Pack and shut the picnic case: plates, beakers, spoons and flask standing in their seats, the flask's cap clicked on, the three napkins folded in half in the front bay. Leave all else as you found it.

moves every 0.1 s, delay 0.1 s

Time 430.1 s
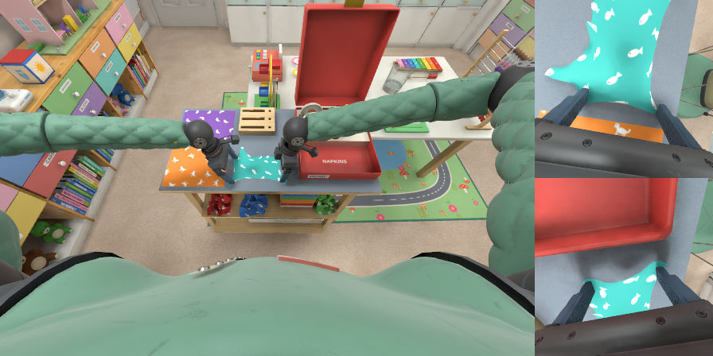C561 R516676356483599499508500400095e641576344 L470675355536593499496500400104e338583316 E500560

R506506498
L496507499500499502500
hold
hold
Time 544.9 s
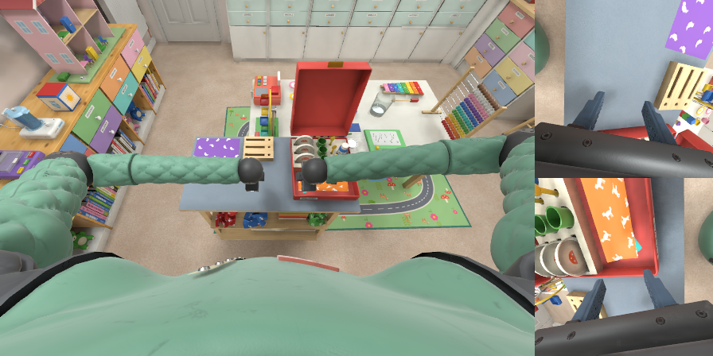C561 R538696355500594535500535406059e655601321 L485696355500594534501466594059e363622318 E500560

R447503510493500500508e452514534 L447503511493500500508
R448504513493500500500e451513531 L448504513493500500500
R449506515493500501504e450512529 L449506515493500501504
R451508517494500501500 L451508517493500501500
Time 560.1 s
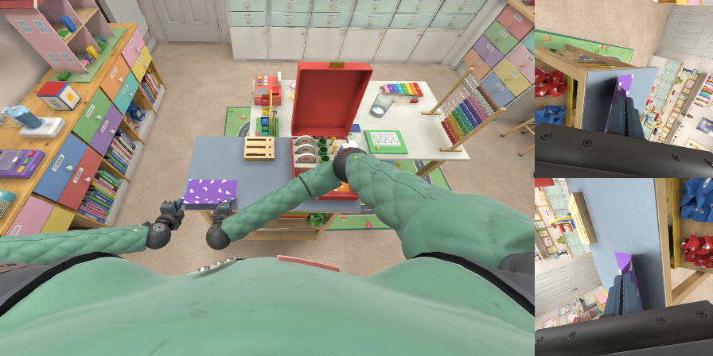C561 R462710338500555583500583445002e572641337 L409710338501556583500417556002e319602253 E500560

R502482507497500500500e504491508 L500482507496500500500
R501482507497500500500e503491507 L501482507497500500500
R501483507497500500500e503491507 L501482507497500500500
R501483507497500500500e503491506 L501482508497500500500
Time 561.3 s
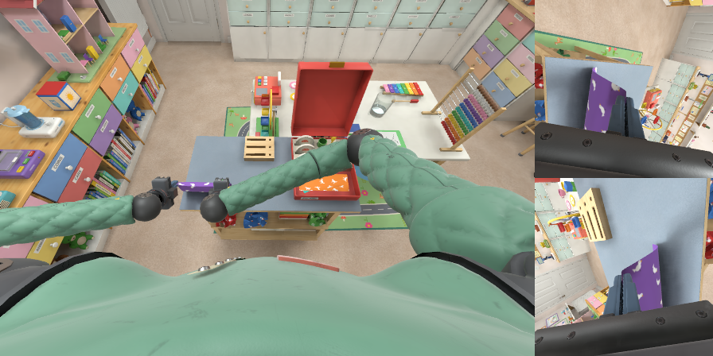C561 R462689348500567574500574433002e579629345 L409689348500568574500426568002e315588255 E500560

R502483507497500500500 L503482507497500500500
R504482507497500500500 L503483507497500500500
R505482506497500500500 L505483507497500500500
R507482506497500500500 L507482506496500500500
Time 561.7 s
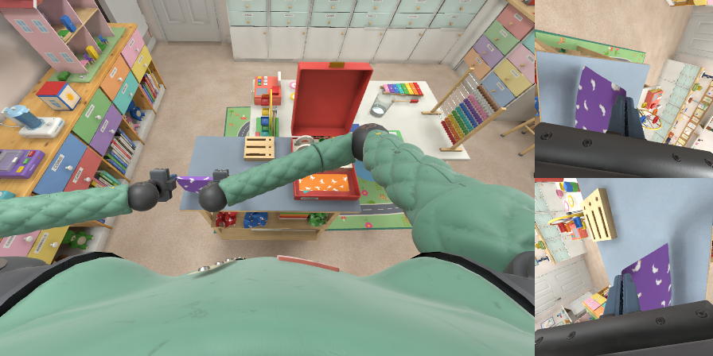C561 R463682351500571571500571429002e582625347 L410682352500571571500429571002e314585256 E500560

R510483506497500500500e510488506 L510482506497500500500
R513482507497500500500e513487506 L513481507497500500500
R515482507497501500500e514488505 L515482507497500500500
R516482506497501500500 L516483506497500500500e504502516
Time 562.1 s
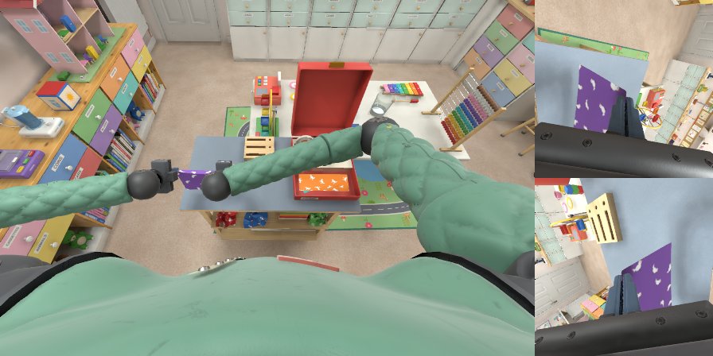C561 R467675354500574567500567426002e587621349 L414675355500574567500433574002e314584259 E500560

R515483506497500500500 L515484506497500500500
R514484506497500500500 L514484505497500500500
R512487504498500500500 L512486504498500501500
R510488503498500500500 L511487503498500500500
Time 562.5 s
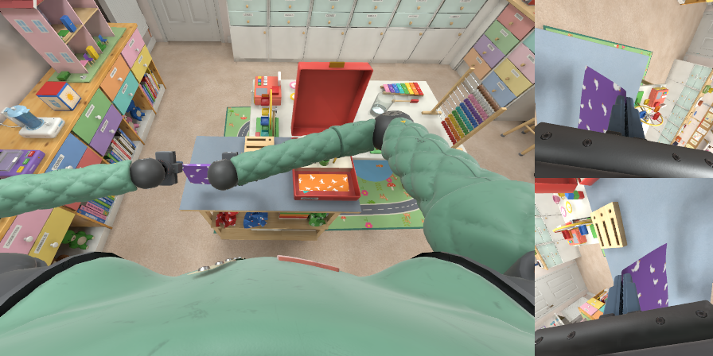C561 R473669357500577564500564423002e594616350 L420669357500577564500436577002e316585264 E500560

R509490503 L510489503
R508491503499500500500 L508491503499500500500
R506493501499500500500 L506493502
R505494501 L505495501499500500500
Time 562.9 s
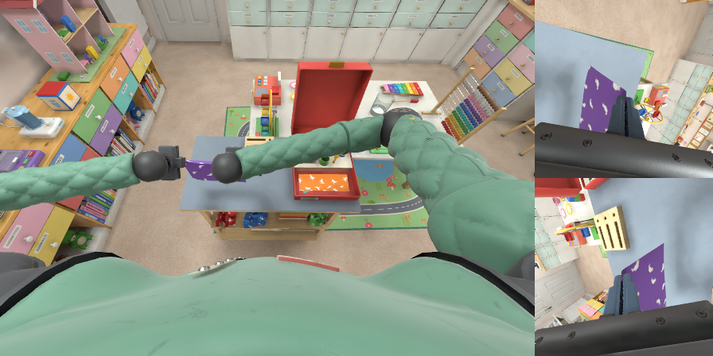C561 R476665359500578563500563422002e598613350 L423665359500578562500438578002e317586268 E500560

hold
L502498499
hold
hold
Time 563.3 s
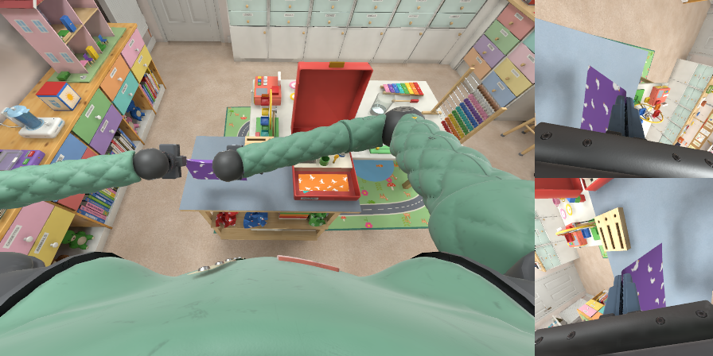C561 R477664359500578562500562422002e599613350 L424664360501579562500438579002e317586269 E500560

hold
L501498499
hold
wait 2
R505498499 L505499499
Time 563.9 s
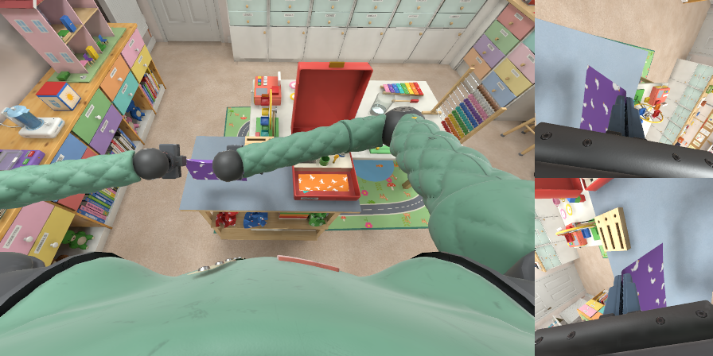C561 R477664359500578562500562422002e599613350 L424664360501579562500438579002e317586269 E500560

R509498499 L509499499
R513499499 L513498498
R516499499 L516498498
R519499499 L519499499
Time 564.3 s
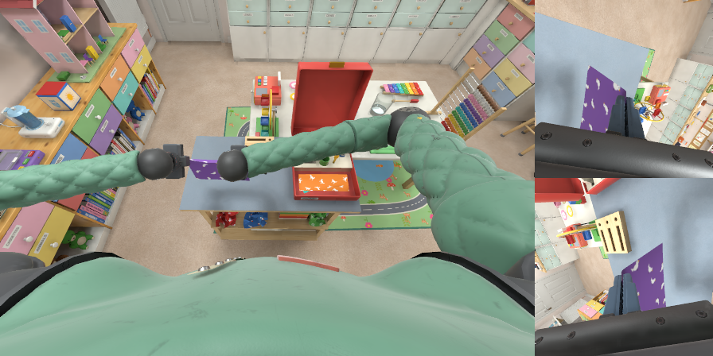C561 R481664359500578562500562422002e603612350 L428664359501579562500438579002e318589271 E500560

R521499499e519493497 L521499499
R524499498e522492496 L525498499
R528499499e526492493 L528498499
R531499498e530492491 L530499499
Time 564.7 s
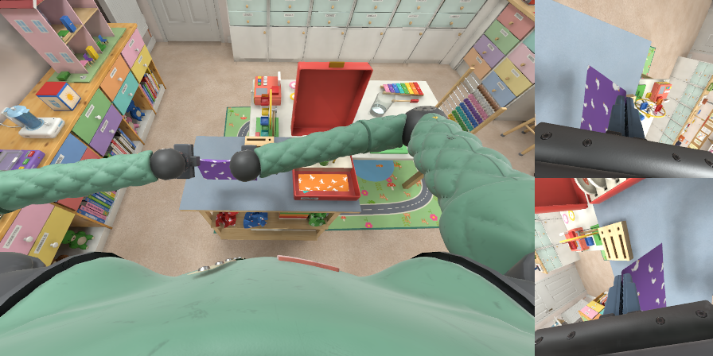C561 R490664359500578562500562422002e611610348 L437664360501579562500438579002e322595277 E500560

R533499499 L533499498
R536499499 L536499498
R538498499 L538498498e526524530
R539498499 L539498499
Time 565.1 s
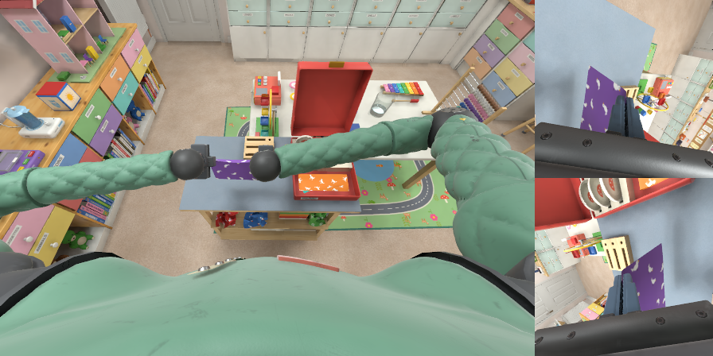C561 R504664359500578562500562422002e625606343 L451664359501579562500438579002e330605286 E500560

R538499499e537485483 L539499499
R538499499 L538499499
R538499499 L538499499
R538499498 L538499498
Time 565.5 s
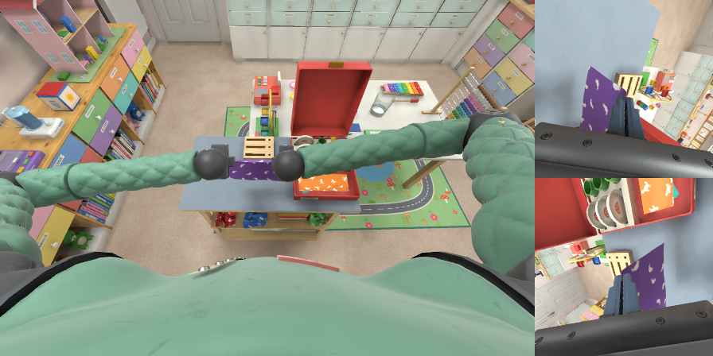C561 R519664359500578562500562422002e641601334 L466664359501579562500438579002e342616298 E500560

R539499498e536484475 L539499498
R538499499e534483475 L538499498
R539499499e534482473 L539499499
R537499499e533482473 L538499499
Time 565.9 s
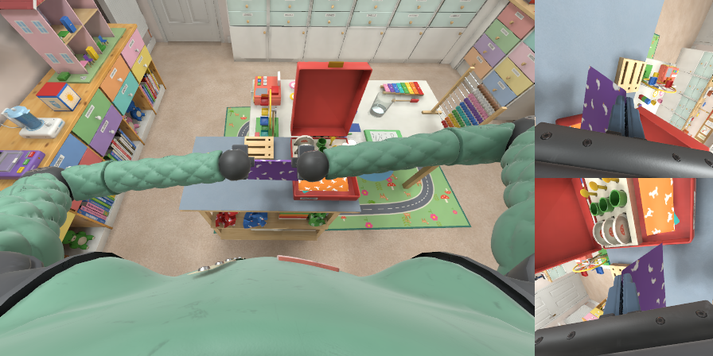C561 R535664359500578562500562422002e656595323 L482664359500579562500438579002e356626308 E500560

R538499499e531482471 L538498499
R538499499 L538498499
R537498499 L537498499
R536498499 L536499498e538510519
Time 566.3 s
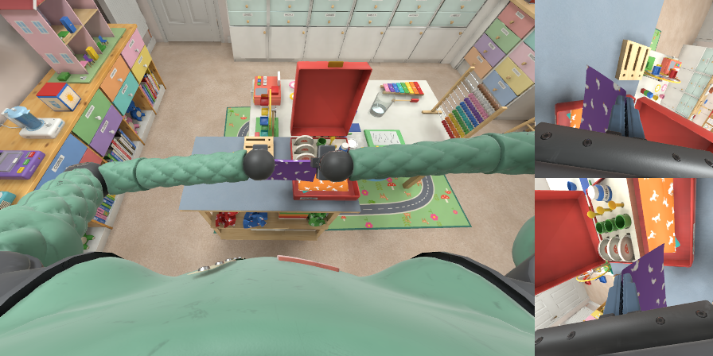C561 R552664359500578562500562422002e669587310 L499664359500579562500438579002e372633317 E500560

R536498499 L536499498
R536499499 L536499499500501500500
R536499499e521481468 L536499499
R536499499e520481468 L536499499
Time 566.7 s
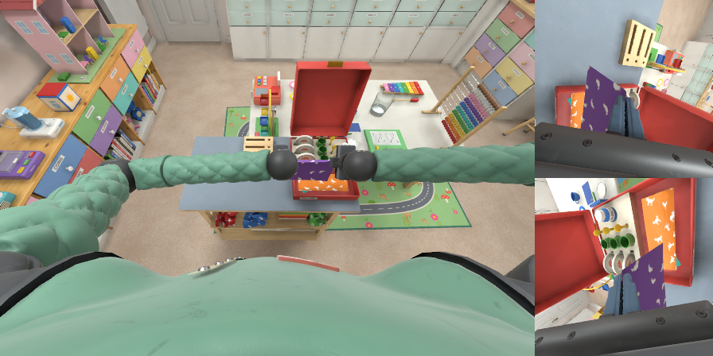C561 R567664359500578562500562422002e680580295 L514664359500579562501438579002e388638324 E500560

R536499499e518482468 L536499498
R535499499 L535499499
R533498499 L534499499
R529502499 L529503498
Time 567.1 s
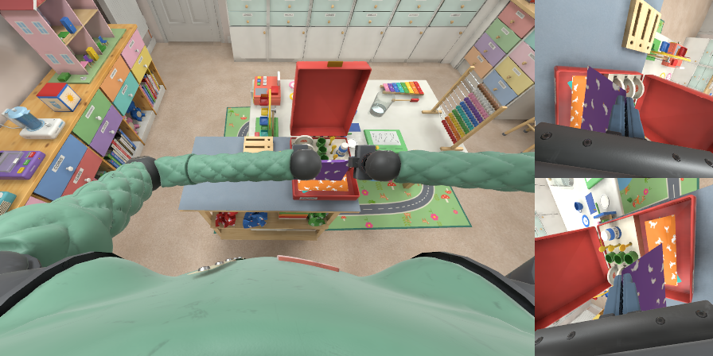C561 R583664359500578562500562422002e688573280 L530664360500579562501438579002e404642329 E500560

R525507498 L524507498
R520512498 L519511498
R514515498 L514514497
R509516497 L509517497e511504499
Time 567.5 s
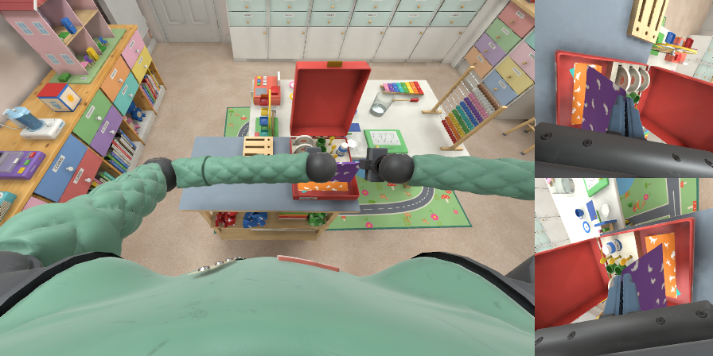C561 R593668359500578562500562422002e691570271 L540668359500579562501438579002e414645330 E500560

R505516497 L506517497
R502514497 L502514498
R500512498 L500511498
R500509498 L499509498
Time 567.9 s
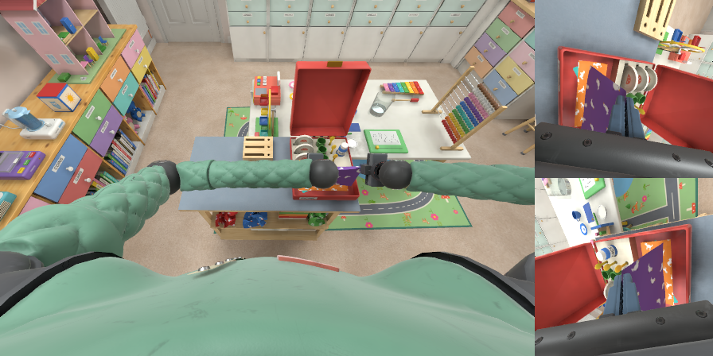C561 R595675358500578562500562422002e691571270 L542675358501579562501438579002e417646328 E500560

R499506498 L499506498
L499502498
hold
L499499499
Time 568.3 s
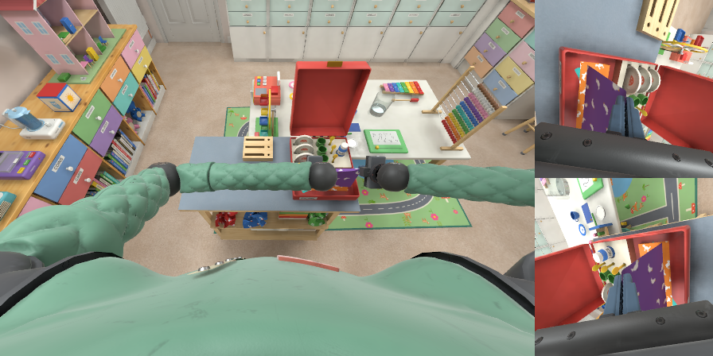C561 R595678358500578562500562422002e690573271 L543678358501579562501438579002e417647327 E500560

hold
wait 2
R498499499 L498499499
R497499499 L497499499
hold
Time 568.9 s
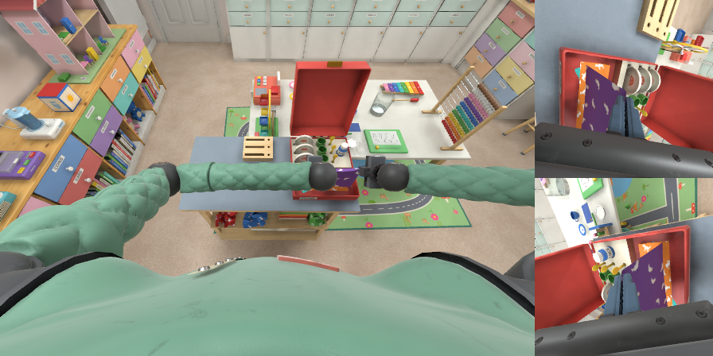C561 R595678358500578562500562422002e690573271 L542678358501579562501438579002e417648327 E500560

hold
hold
hold
hold
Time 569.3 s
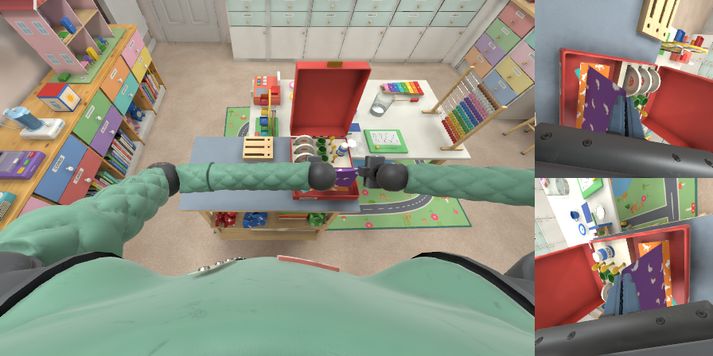C561 R595678358500578562500562422002e690573271 L542678358501579562501438579002e416648327 E500560

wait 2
R499501498 L498502498
R499505498 L498505498
R499508499e497503508 L499508499
R499509501e497502510 L500508501
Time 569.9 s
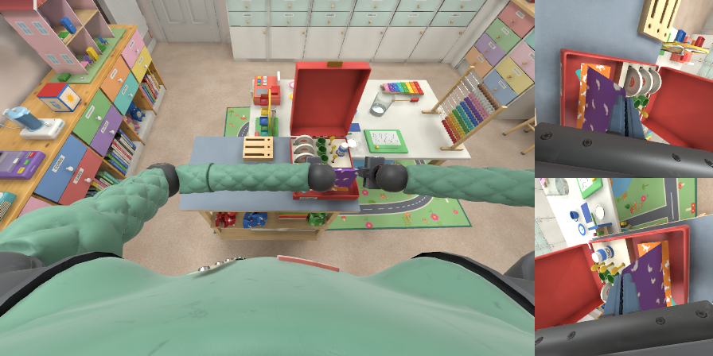C561 R595679358500578562500562422002e690573272 L542679358501579562501438579002e416648326 E500560

R499509504 L500509504
R499510506 L499510506
R499509507 L498510507
R499509508 L499508508
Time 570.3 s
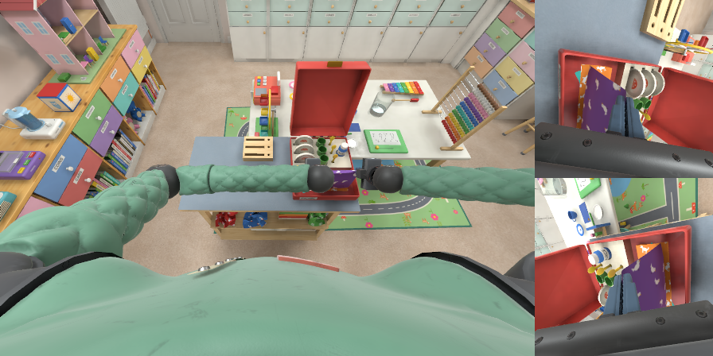C561 R595684360500578562500562422002e689575275 L542684360500579562501438579002e416649326 E500560

R499508508 L499508509
R499508509 L499509509
R499508509 L499509509
R499509509 L499509509
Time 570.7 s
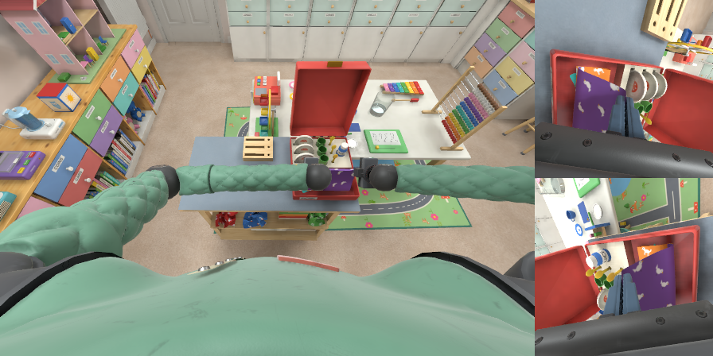C561 R595688364500578562500562422002e687577278 L542688364501579562501438579002e415649325 E500560

R499509509 L499509509
R499508509 L500508509e505497504
R499508509 L499508509
R499509509 L499508509
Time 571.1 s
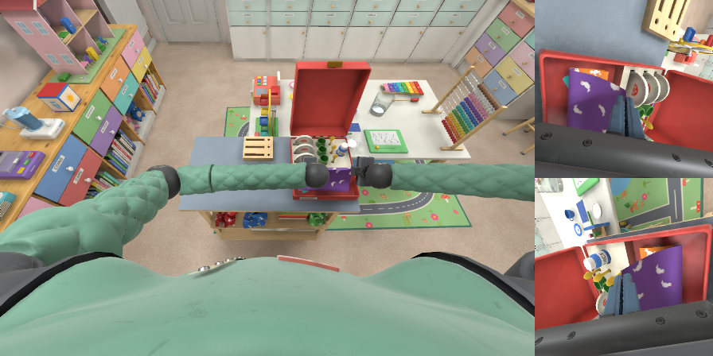C561 R595693368500578562500562422002e685580282 L542693368500579562501438579002e416649325 E500560

R499509509 L499510508
R499508508 L500509508
R499508508 L499509508
R499509509 L499509509
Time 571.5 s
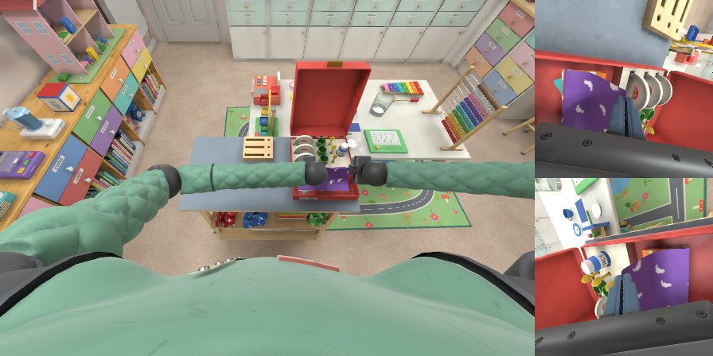C561 R595697372500578562500562422002e684583285 L542697372501579562501438579002e416649325 E500560

R499509509 L499508509
R500508508 L499508509
R499506507 L499507507
R499506506 L499506506
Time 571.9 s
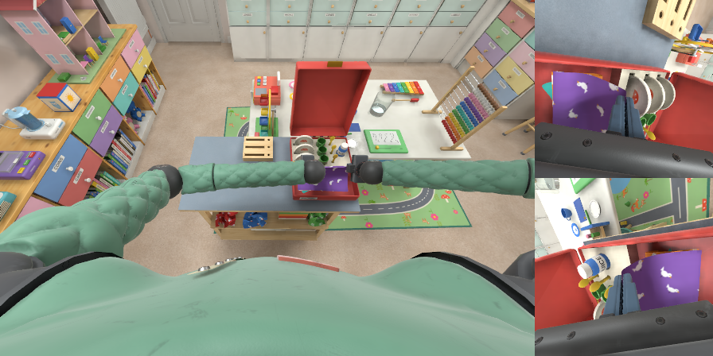C561 R595702377500578562500562422002e682585288 L542702376501579562501438579002e417649325 E500560

R499504504e495502510 L499504504
R499502502 L499502503
R499500501
L499499500
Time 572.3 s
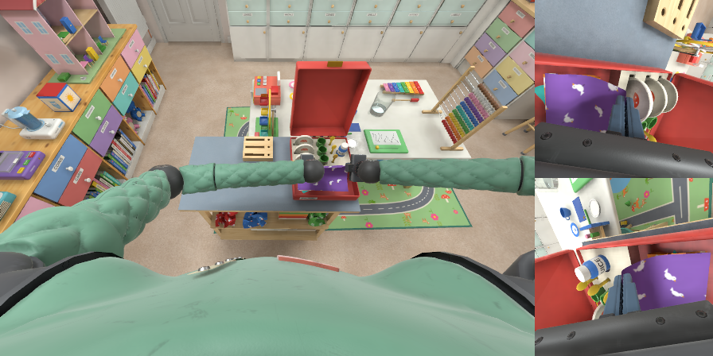C561 R595704379500578562500562422002e680586290 L542704379501579562501438579002e417649325 E500560

hold
hold
R499501497 L499501497
R499504495499500500500 L499504494
R499506493 L499506492
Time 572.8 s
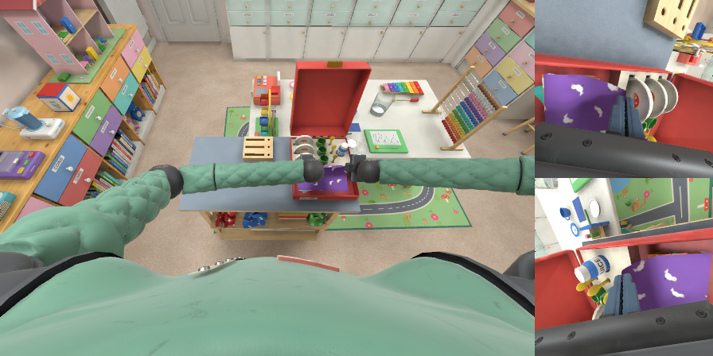C561 R595705379500578562500562422002e680586290 L542705379501579562501438579002e417649325 E500560

R499507491 L499507492499500500500
R499508490 L499508491
R499508490 L499509489e505502498
R499508490499500500500 L499508489
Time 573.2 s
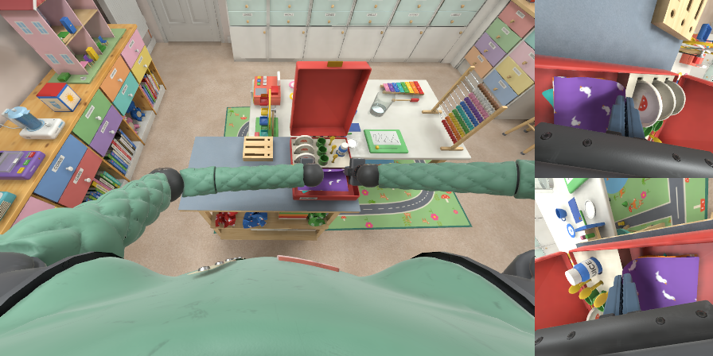C561 R595708376500579562499562421002e680588290 L542708376501579561501439579002e417651323 E500560

R499508489 L499508490499500500500
R499507489 L499507490
R499505490 L499506490
R499504491499500500500 L499505490
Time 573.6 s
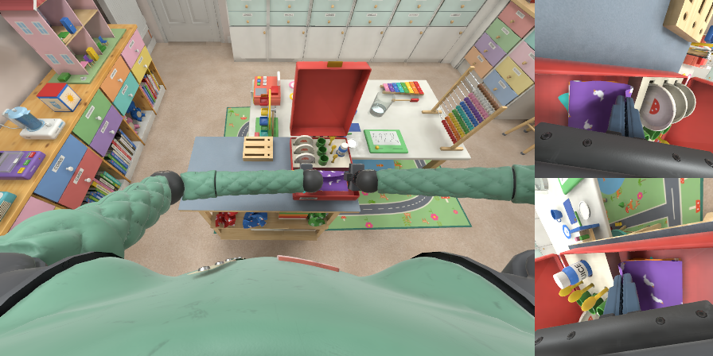C561 R595713372500579561499561421002e680590289 L542712372500580560501440580002e418652321 E500560

R499504491 L499504491499500500500
R499505491 L499504491
R499504490 L499504491
R499504490 L499504490
